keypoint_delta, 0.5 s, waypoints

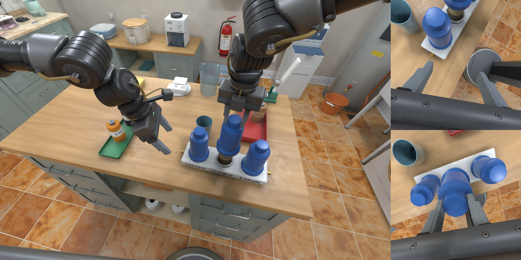R 119 370 360, 1 100 1, 93 0 -37, 41. L -87 415 325, 42 91 1, 4 0 -100, 80. Base. Head 5 49. Camera 634, 0 75 66, 100 0 0

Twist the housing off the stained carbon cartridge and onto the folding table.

R593422514530500521467501480 L645507524500500501500499501 B500500500
